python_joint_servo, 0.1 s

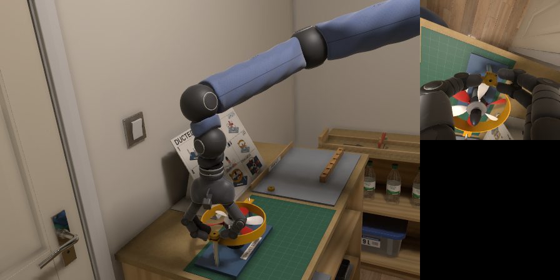R joints 73 17 -91 86 -82 -19 147, 767 33 107, 5 0 -100, 98 19 5, 27, tips 0 -26 158, 15 24 160, -15 24 160. Torso joints 940. Base. Camera 359 820 705, 42 -84 -35, -91 -41 -10
arm.servo_j([1.279, 0.292, -1.588, 1.506, -1.430, -0.327, 2.574])
arm.gripper.move(0.027)
arm.move_thumb(0.000, -0.026, 0.158)
arm.move_index(0.015, 0.024, 0.160)
arm.move_middle(-0.015, 0.024, 0.160)
torso.move(0.940)
base.move(0.000, 0.000, 0.000)

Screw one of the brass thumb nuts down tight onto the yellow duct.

arm.servo_j([1.303, 0.306, -1.623, 1.514, -1.382, -0.281, 2.137])
arm.move_middle(-0.015, 0.023, 0.160)
